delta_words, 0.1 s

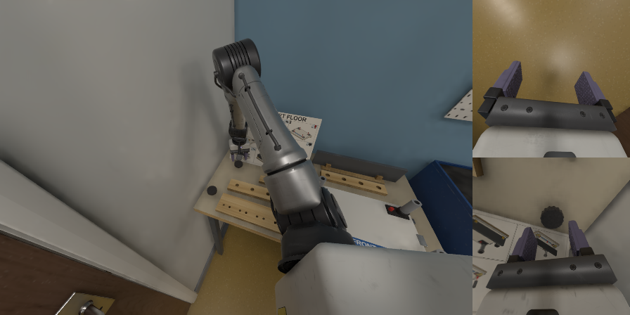R 15 570 596, 0 100 0, -99 0 -17, 56. L 53 1100 -448, 27 84 -46, -96 19 -23, 94. Base. Head -85 44. Camera 1492, 0 69 72, 100 0 0

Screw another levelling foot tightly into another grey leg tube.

R down 10 open 3 E501500
